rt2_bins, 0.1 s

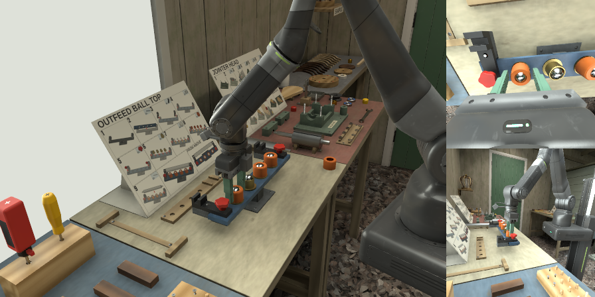R 490 180 88, 0 0 -100, 23 -97 0, 52. Base. Camera -100 785 633, 65 -62 -44, -71 -70 -4

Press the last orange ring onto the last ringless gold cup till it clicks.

0 128 128 137 128 128 128 135 128 128 128
